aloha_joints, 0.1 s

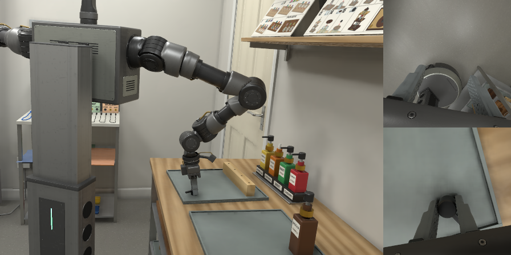R joints 44 72 -121 129 -24 -60 4, 160 -423 25, 7 -16 -98, -91 -42 0, 27. L joints 103 69 -116 109 -75 0 -6, 427 484 234, 0 0 -100, 70 -72 0, 68. Torso joints 871. Base. Camera -1164 -762 598, 94 26 -22, 29 -96 7
[1.792, 1.198, -2.020, 1.904, -1.313, -0.006, -0.110, 0.61, 0.775, 1.250, -2.109, 2.247, -0.427, -1.044, 0.072, 0.25, 0.871, 0.000, 0.000, 0.000]

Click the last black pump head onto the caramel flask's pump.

[1.792, 1.199, -2.020, 1.904, -1.312, -0.006, -0.110, 0.61, 0.882, 1.310, -2.092, 2.313, -0.632, -1.005, 0.217, 0.00, 0.871, 0.000, 0.000, 0.000]
